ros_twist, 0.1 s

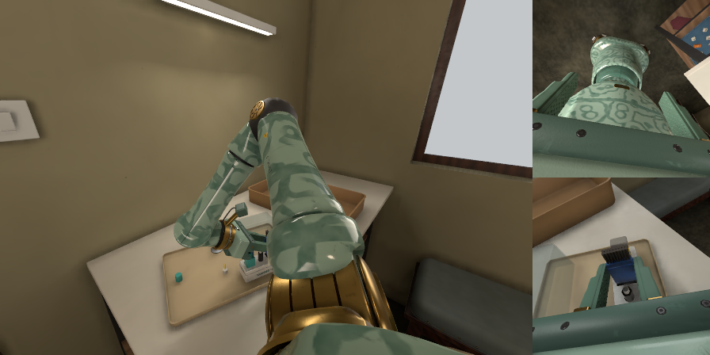R 237 -571 89, -69 -53 -50, -61 79 0, 33. L 325 36 235, -12 -1 -99, 0 -100 1, 110. Base. Head -81 21. Camera 157 -92 469, 15 -92 -36, -99 -16 0

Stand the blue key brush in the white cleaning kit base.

right_twist: {linear: {x: 0.004, y: 0.000, z: -0.036}, angular: {x: -0.08, y: -0.10, z: -0.10}}
right_gripper: {position: 0.024}
left_twist: {linear: {x: 0.000, y: 0.000, z: 0.000}, angular: {x: 0.00, y: 0.00, z: 0.00}}
left_gripper: {position: 0.110}
cmd_vel: {linear: {x: 0.000, y: 0.000}, angular: {z: 0.00}}
head: {pan: 0.00, tilt: 0.00}
